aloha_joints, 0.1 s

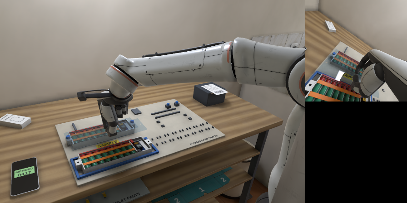R joints -45 -2 110 -44 51 40, 497 344 888, 1 1 -100, 99 14 1, 0, tips 24 52 155, 26 79 157, 10 64 89, -14 60 80, -31 59 73. Torso joints 294. Base. Camera -213 385 1360, 86 -23 -45, -24 -97 4
[-0.779, -0.036, 1.925, -0.776, 0.895, 0.701, 0.00, 0.024, 0.052, 0.155, 0.026, 0.079, 0.157, 0.010, 0.064, 0.089, -0.014, 0.060, 0.080, -0.031, 0.059, 0.073, 0.294, 0.000, 0.000, 0.000]

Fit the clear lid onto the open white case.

[-0.830, -0.129, 2.028, -0.803, 0.928, 0.743, 0.00, 0.026, 0.064, 0.149, 0.028, 0.068, 0.151, 0.009, 0.063, 0.089, -0.015, 0.060, 0.080, -0.030, 0.059, 0.072, 0.294, 0.000, 0.000, 0.000]
